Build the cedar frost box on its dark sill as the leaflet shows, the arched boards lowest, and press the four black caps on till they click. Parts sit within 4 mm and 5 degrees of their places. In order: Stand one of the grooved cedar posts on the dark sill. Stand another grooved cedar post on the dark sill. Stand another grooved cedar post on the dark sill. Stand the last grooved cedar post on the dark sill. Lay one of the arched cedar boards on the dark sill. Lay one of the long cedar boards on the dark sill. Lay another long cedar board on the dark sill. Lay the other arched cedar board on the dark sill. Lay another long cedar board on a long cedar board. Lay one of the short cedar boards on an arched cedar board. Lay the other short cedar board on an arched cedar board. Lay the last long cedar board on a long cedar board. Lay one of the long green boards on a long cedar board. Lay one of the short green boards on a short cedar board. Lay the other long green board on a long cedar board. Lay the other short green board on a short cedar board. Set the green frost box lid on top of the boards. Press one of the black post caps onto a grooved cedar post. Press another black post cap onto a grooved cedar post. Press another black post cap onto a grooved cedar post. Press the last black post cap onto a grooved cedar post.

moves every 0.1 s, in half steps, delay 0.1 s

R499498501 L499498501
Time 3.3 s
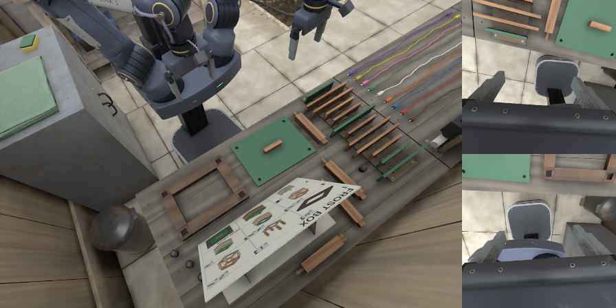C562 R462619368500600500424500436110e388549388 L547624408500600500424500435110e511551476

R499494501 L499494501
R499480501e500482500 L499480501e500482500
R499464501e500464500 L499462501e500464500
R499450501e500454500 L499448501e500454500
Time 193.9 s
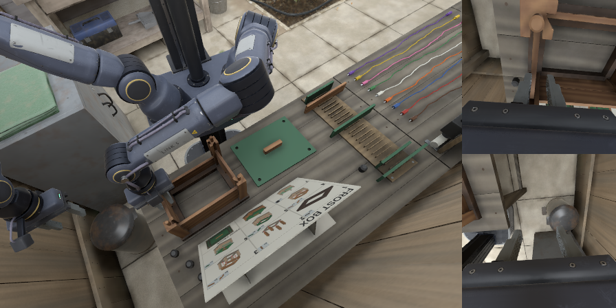C562 R374648281500600500416500446056e367548347 L436659295508599488583500556023e499585334

L576444563500474494500e568442525
L587454570502470496500
L594466571502468496500
L594472571499470496500
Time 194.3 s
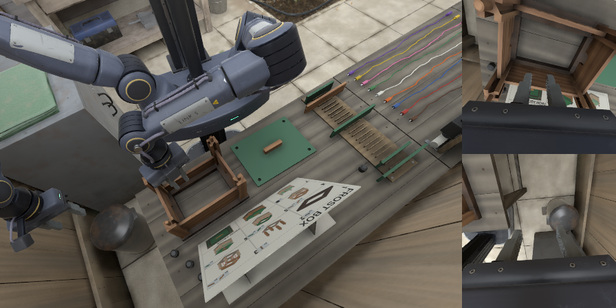C562 R374648281500600500416500446056e367548347 L452647307513599489571498570023e514572339

L595478573499472496500e576456545
L598482573502474496500
L597486572502476496500
L598488573502476496500
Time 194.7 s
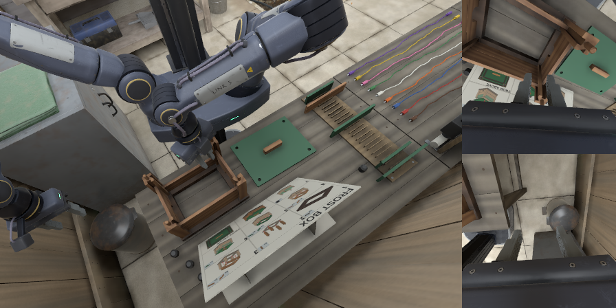C562 R374647281500600500416500446056e367548347 L472643321517598491556497583023e530562349

L595490573500476497500e566466570
L597492572500476497500e565468578
L598494573500478497500e559466587
L599496575502478496500e552466596
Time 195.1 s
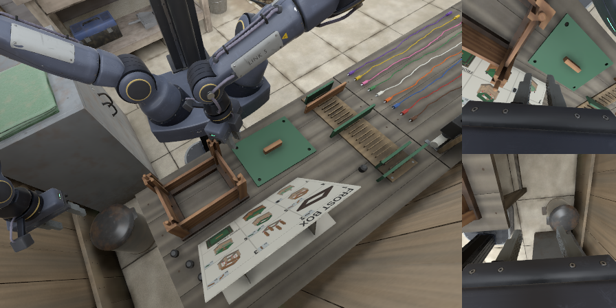C562 R374648281500600500416500446056e367548347 L492641335521598494542497591023e544553364

L595498573502478496500e541468603
L598500573500478497500e534466615
L594500571500480497500e518464621
L598502573499478496500e499462630
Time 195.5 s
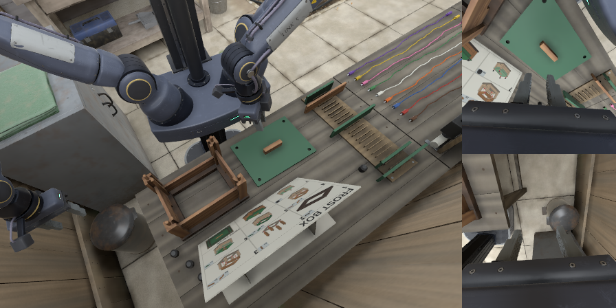C562 R374647281500600500416500446056e367548347 L512641350523597498527496596023e554546386

L595504573499478496500
L595506573500478497500
L592506573500480497500
L592508573500478497500
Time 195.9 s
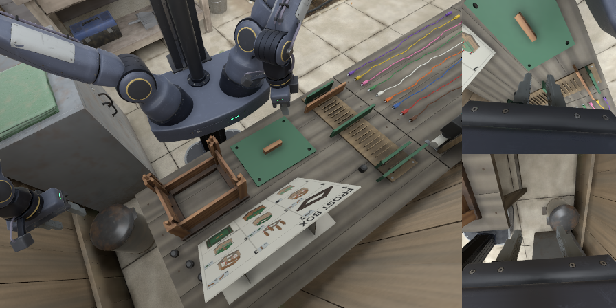C562 R375647281500600500416500446056e367548347 L532642364525597501512496599023e549537414

L592510576499478496500
L594512574499478496500
L591512574500478494500
L592514576502476496500
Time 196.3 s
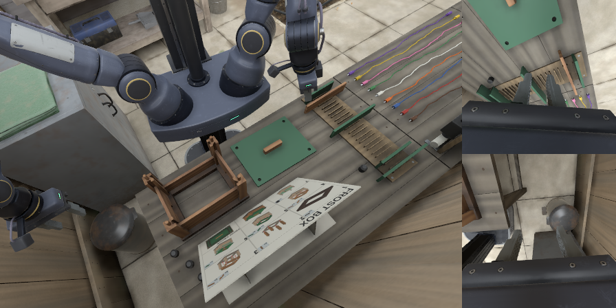C562 R374647281500600500416500446056e367548347 L552645379527596504496497600023e528530427

L592518578500474497500
L591522577499472496500
L587526578500472494500
L584530578500470494500
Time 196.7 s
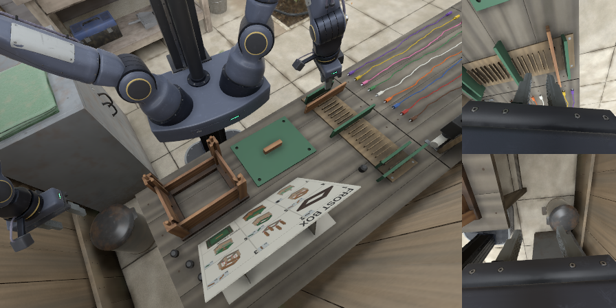C562 R374647281500600500416500446056e367548347 L570649394528595509477497597023e526530426

L579536582500468494500
L569542580500466494500
L553550568500468494500
L540554556499472496500
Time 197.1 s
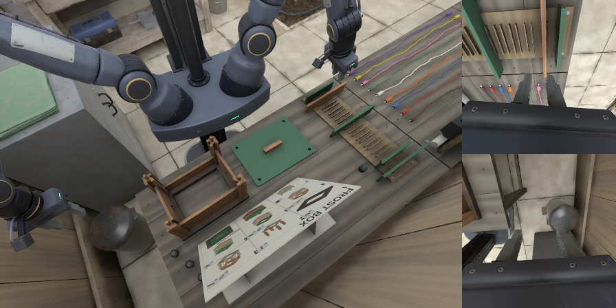C562 R375647281500600500416500446056e367548347 L586657411529594516455498589023e537533425

L522544534500482497500
L509530516500492497500
L503514503
L500504500
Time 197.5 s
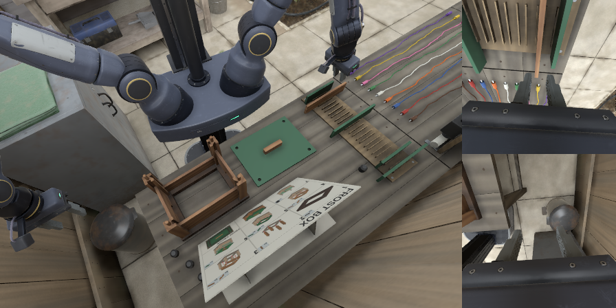C562 R375647281500600500416500446056e367548347 L590665417529594519446500584023e549538426

L500500500500500500500
hold
hold
hold
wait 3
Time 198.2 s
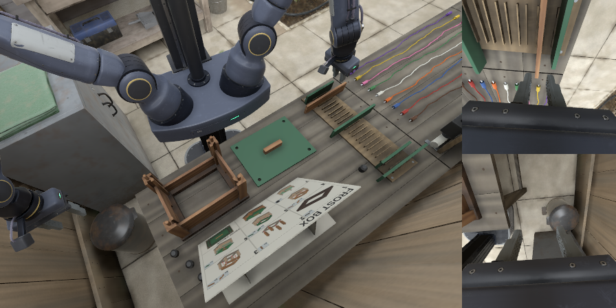C562 R375647281500600500416500446056e367548347 L590665416529594519446500584023e549538426

hold
L500518500e521514508
L501538501
L504560502
L504574502
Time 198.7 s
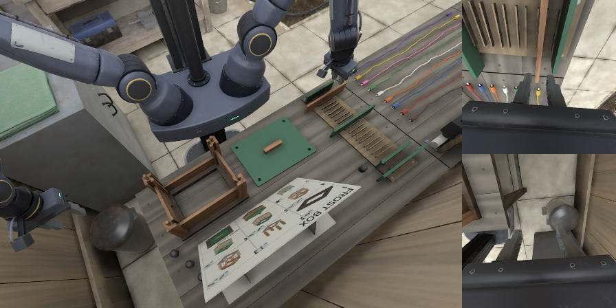C562 R375647281500600500416500446056e367548347 L590670416529594519446500584023e554541427

L501578501
L500570500
L500548500
L499530501
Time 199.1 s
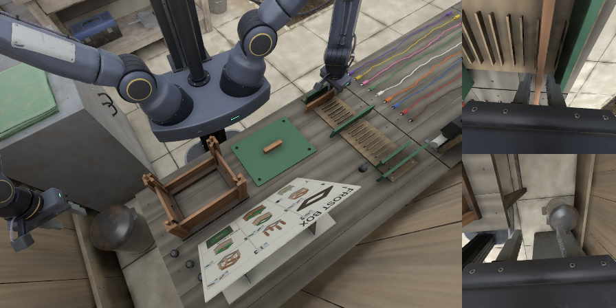C562 R375647281500600500416500446056e367548347 L591685416528594519446500584023e569554428

L499514501
hold
hold
L499498501500500500477
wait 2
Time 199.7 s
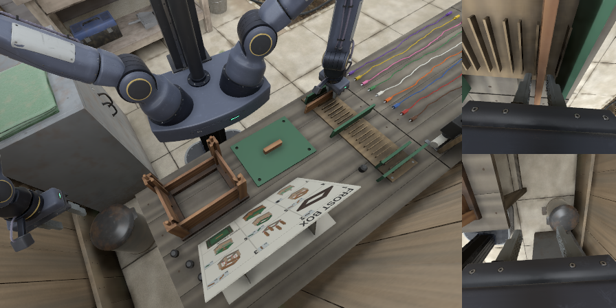C562 R375647281500600500416500446056e367548347 L591688416529594519446500584023e573559429

hold
hold
hold
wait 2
L500484503
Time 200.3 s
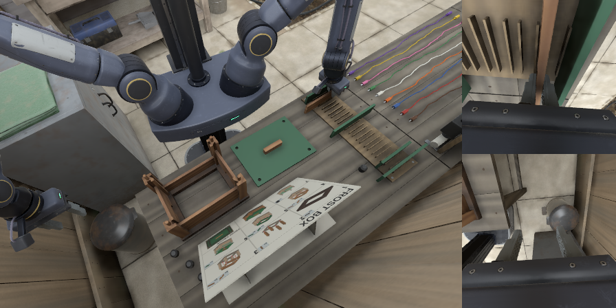C562 R375647281500600500416500446056e367548347 L591688416529594519446500584008e573558429

L499464501
L495436494
L490418482
L478412466
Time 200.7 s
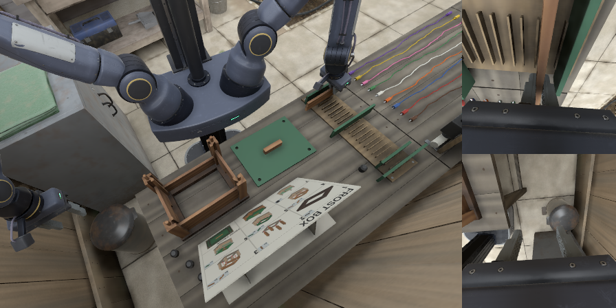C562 R375647281500600500416500446056e367548347 L590681416529594519446500584008e566551427

L464418451
L449426441
L440432433
L430442434
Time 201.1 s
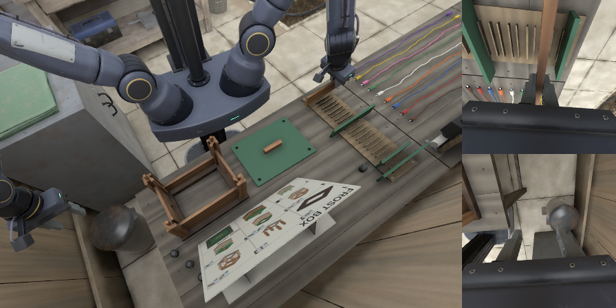C562 R375647281500600500416500446056e367548347 L584664406529594519446500584008e549538424

L423446435
L420452438
L417456438
L413460439
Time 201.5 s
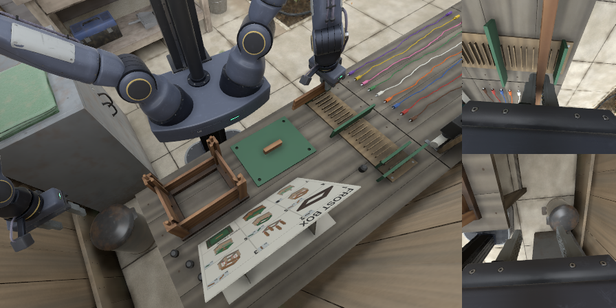C562 R374647281500600500416500446056e367548347 L568652393529594519446500584008e538533424

L412464442
L408464440
L408468443e545514470
L405470443
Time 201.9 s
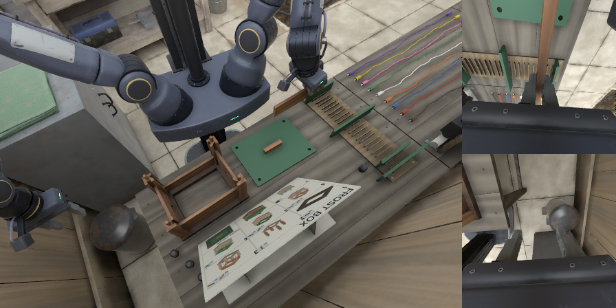C562 R374647281500600500416500446056e367548347 L549644380529594519446500584008e538533424

L407472444
L404474444
L404476444
L402478445
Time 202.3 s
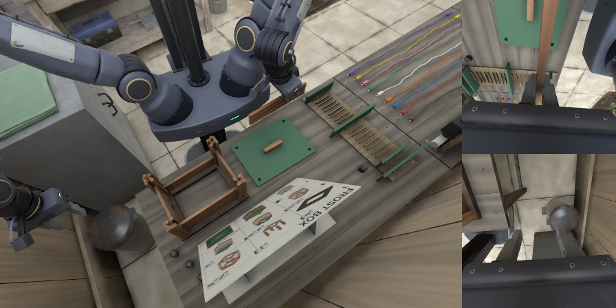C562 R375647281500600500416500446056e367548347 L529638369529594519446500584008e549538410

L399480445
L402482448e483530383
L401482449e469528388
L399484451e453526397
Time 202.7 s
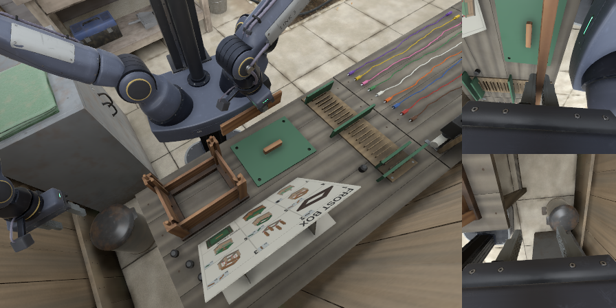C562 R374648281500600500416500446056e367548347 L508634357529594519446500584008e550543385

L401486452e441524408
L398488452e432526413
L401490452
L398494452
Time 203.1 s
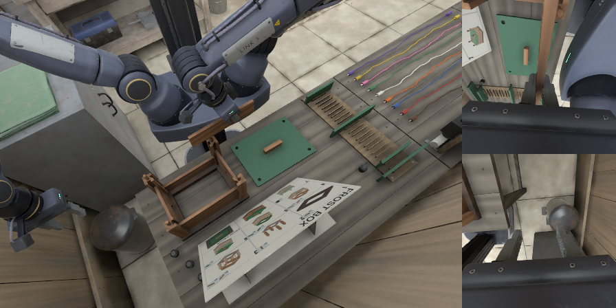C562 R374648281500600500416500446056e367548347 L487631347529594519446500584008e538549365

L399498454
L400508455
L406516458e415540447
L428528468
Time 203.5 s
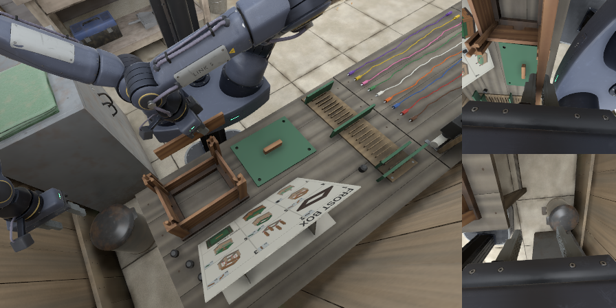C562 R374647281500600500416500446056e367548347 L465630337529594519446499584008e519555352

L449536479
L475532490
L493522498
L500510503
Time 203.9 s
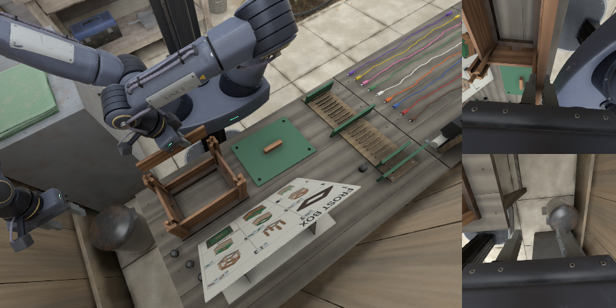C562 R374648281500600500416500446056e367548347 L453637332529594519446500584008e508561346

L503504503
hold
hold
hold
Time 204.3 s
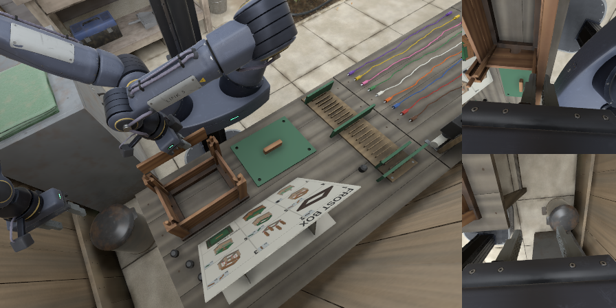C562 R374647281500600500416500446056e367548347 L453639332528594519446500584008e508562345

L503498503
L506498503
L506502503
L504508504
L501510504
L501510501
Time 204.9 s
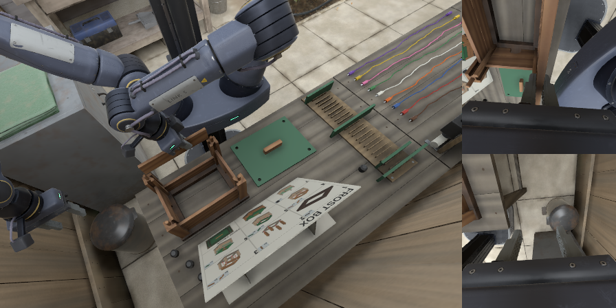C562 R374647281500600500416500446056e367548347 L454639332529594519446500584008e509562345

L501510501
L501510501
L500510503
L501510504
